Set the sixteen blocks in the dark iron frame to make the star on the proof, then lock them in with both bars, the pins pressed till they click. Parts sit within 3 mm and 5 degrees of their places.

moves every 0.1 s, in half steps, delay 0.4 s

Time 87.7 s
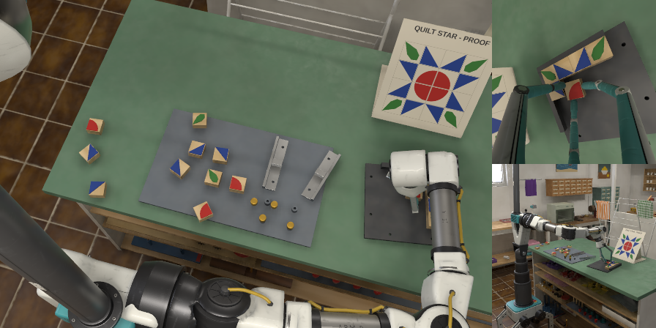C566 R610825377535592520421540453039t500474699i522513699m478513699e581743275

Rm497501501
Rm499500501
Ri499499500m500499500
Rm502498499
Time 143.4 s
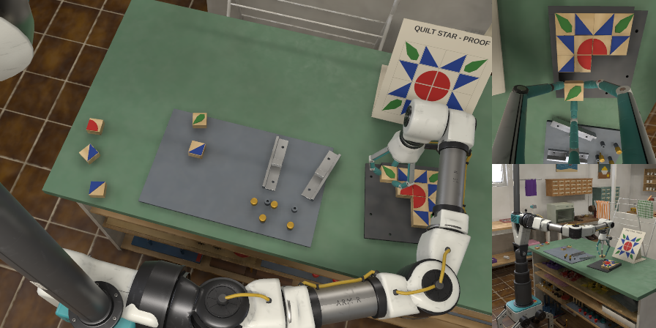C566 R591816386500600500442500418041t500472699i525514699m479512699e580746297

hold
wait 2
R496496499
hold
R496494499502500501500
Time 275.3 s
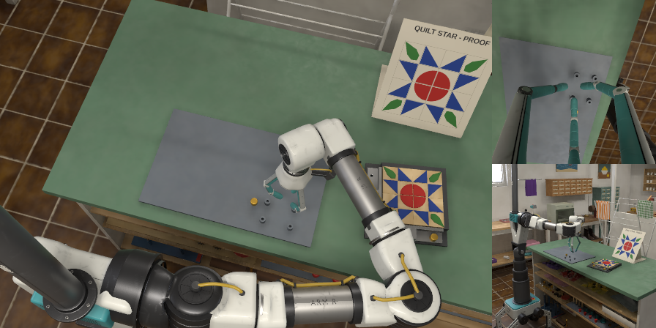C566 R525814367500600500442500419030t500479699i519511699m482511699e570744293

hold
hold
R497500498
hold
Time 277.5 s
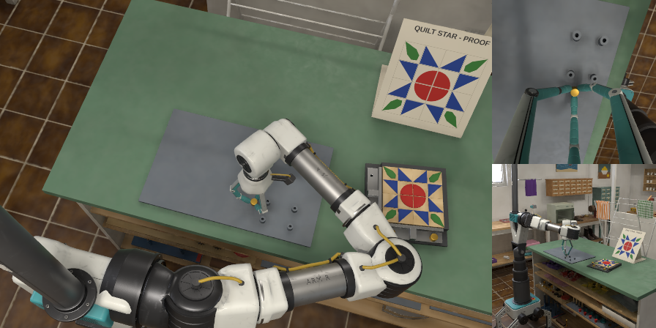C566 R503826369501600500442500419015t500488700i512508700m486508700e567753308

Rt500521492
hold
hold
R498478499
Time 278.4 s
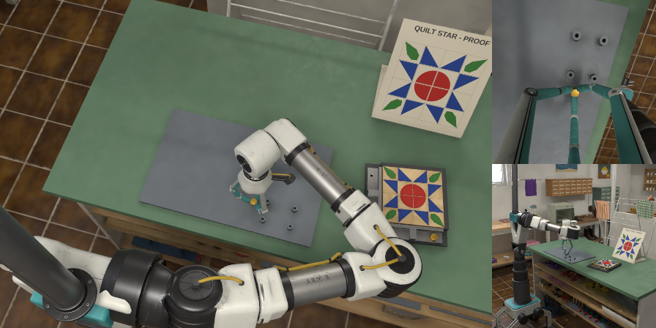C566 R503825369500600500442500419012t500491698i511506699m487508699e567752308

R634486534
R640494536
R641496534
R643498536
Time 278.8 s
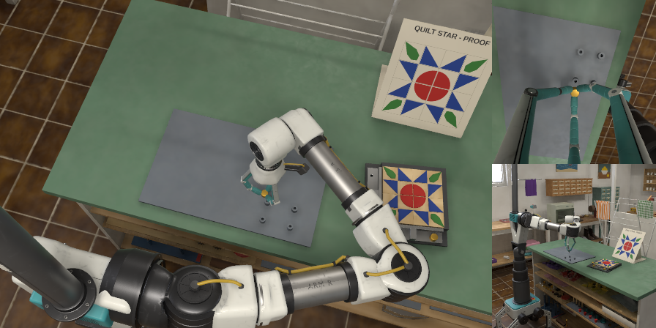C566 R512815372500600500442500419012t500491698i511506699m487508699e568747304

R643498536
R643498536503498500500
R641496534
R641498534
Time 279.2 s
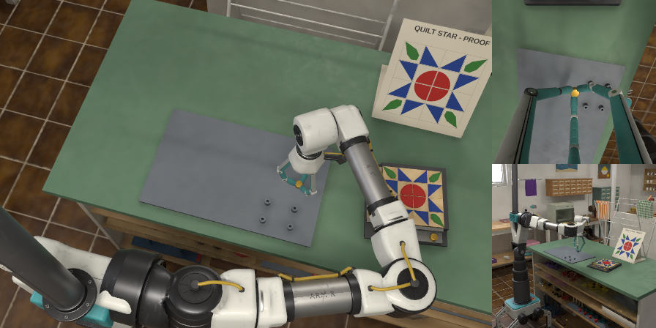C566 R535814378500600499442499419012t500491698i511507699m487508699e569745297

R636502535501500498500t500520492i470485485m531482484
R625508532e497502535
R599522524e496506532
R568534515e497508525
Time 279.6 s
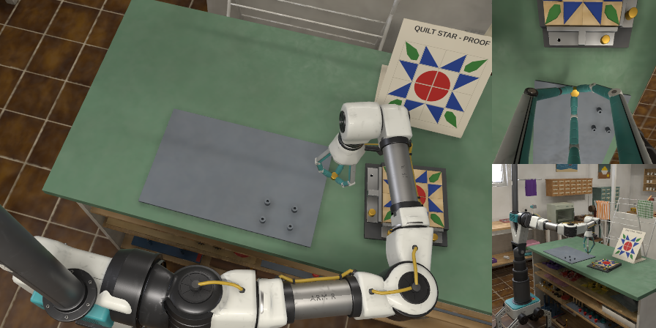C566 R556814383499600500442499418012t500491698i511507699m487508699e569744295

R538534508e498508513
R515524503
R503512502
R498502499
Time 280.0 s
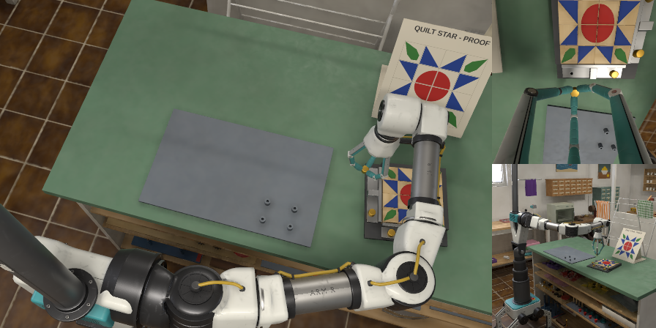C566 R578817389499600500442499418012t500491698i511507699m487508699e569745300

hold
Rt500519493i469486485m532483484
hold
hold
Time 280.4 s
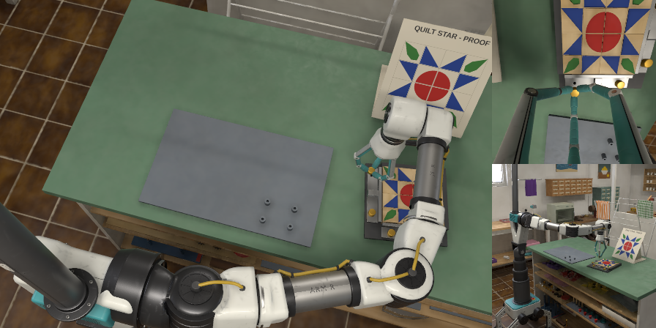C566 R582821390499600500442500418012t500491698i511507699m487508699e569746301

hold
R498498499
R501502498
R504506498
R507508498
R508508496
R505508496
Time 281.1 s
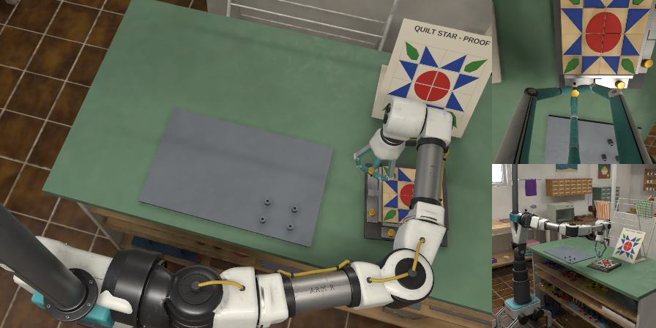C566 R582821390500600500442500418012t500491698i510507699m487508699e569746301

R502508497
R498510499
R498512499
R498512499
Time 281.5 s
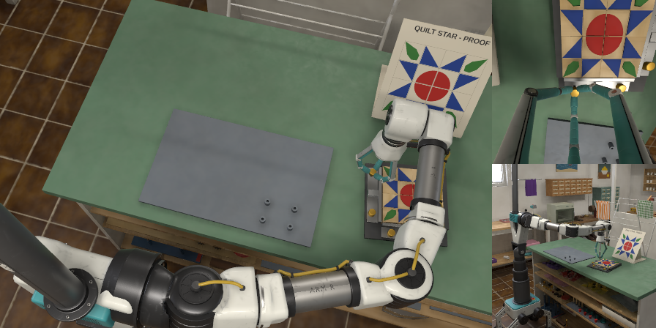C566 R583823390500600500442500418012t500491698i510507699m487508699e569746301

R498512499
R498516499
R497518498498500499500
R497518498
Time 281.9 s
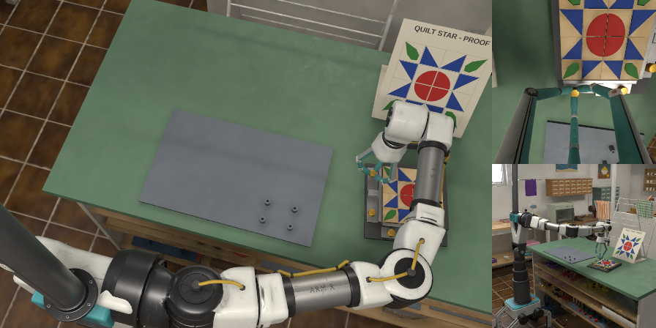C566 R584825390500600500442500418012t500491698i510507699m487508699e569747301

R497518498
hold
hold
Rt499519493i469487485m533484484
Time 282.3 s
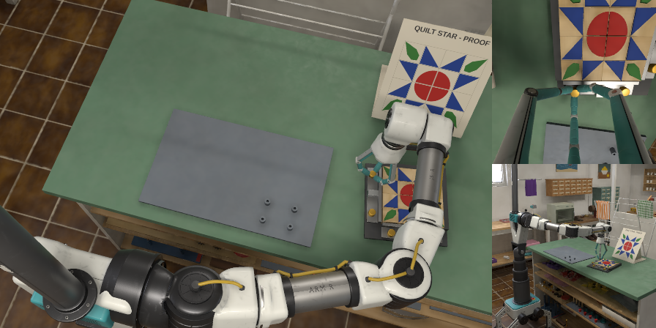C566 R584826390500600500442500418012t500491698i510507699m487508699e568747302

R497508498
hold
Rt499515495i475489489m527487488
R497504498t500506498i490496496m510495496
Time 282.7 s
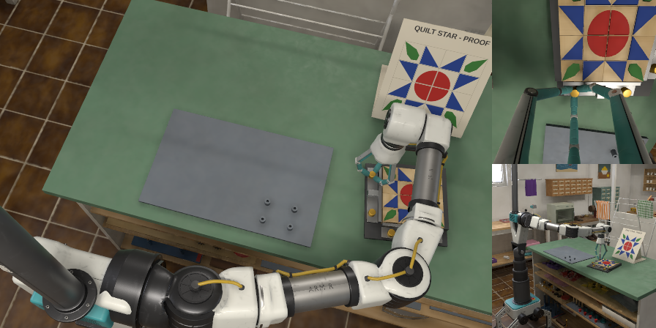C566 R584828390500600500442500418012t500490698i510507698m487508699e568748302

R497498498t500499500i500500501m499500500
R497496498t500499500i501500500
R497494498
R497480498t500500499i501500500m500501500
R497464498t500498500i501501500m499501500
R497440498t500490500i508504500m493505500
R497424498t500483501i513507500m488507500
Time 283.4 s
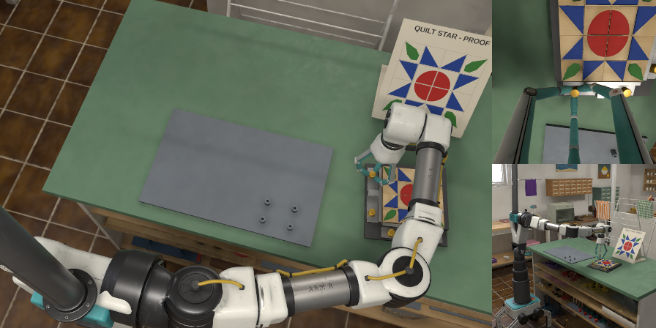C566 R584828390500600500442500418016t500488698i512508699m486508699e568748302

R497406498t500481501i516509501m485508501
R500392497t500483501i515509501m485508501
R502382494t500488500i511506500
R506382489i506503500
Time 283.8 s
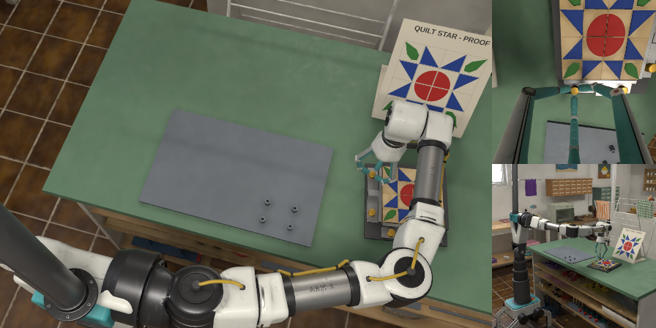C566 R584823390500600500442500418022t500484698i515509699m483510699e569746302

R521398475
R536422462
R544452453
R544474453
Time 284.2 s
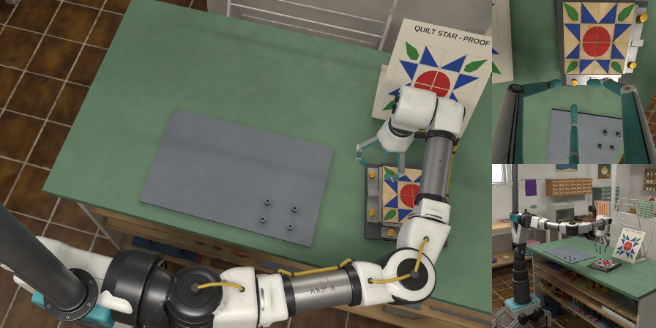C566 R584808390500600500442500418066t500461699i534520700m465520700e569743302

R534490463
R519496477
R509498487
hold
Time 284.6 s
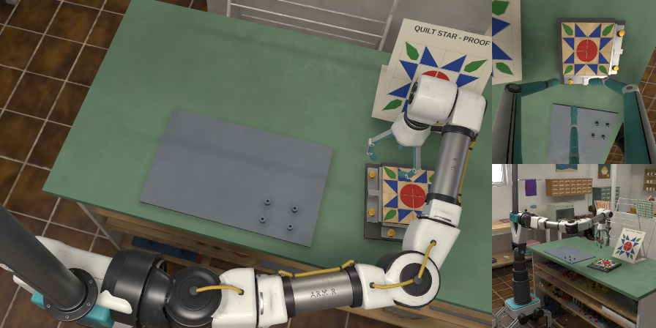C566 R589794385500600500442500418070t500459699i536521700m464521700e569739299

hold
hold
hold
hold
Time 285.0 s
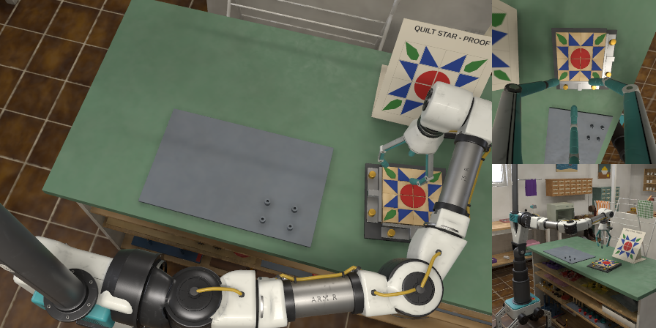C566 R594793381500600500442500418070t500459699i536521700m464521700e570738296

hold
hold
hold
hold
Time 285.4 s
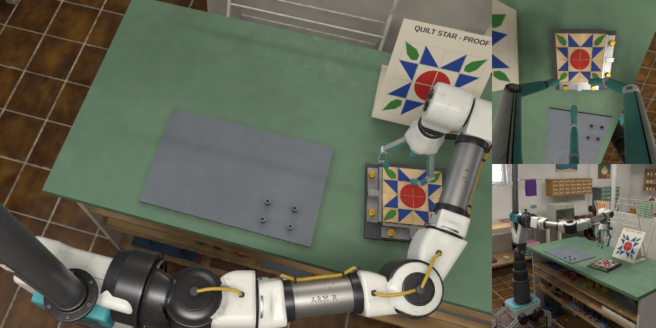C566 R594793380500600500442500418070t500459699i536521700m464521700e570738296

hold
hold
hold
hold
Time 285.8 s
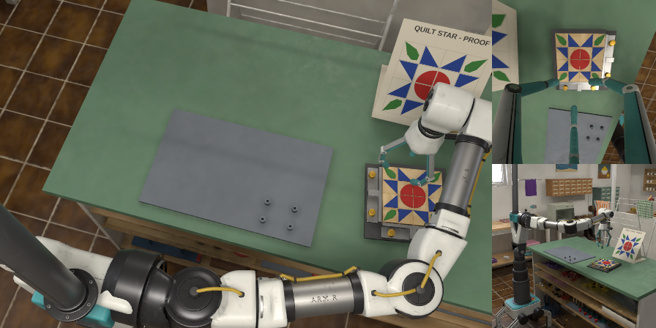C566 R594793380500600500442500418070t500459699i536521700m464521700e570738296

done
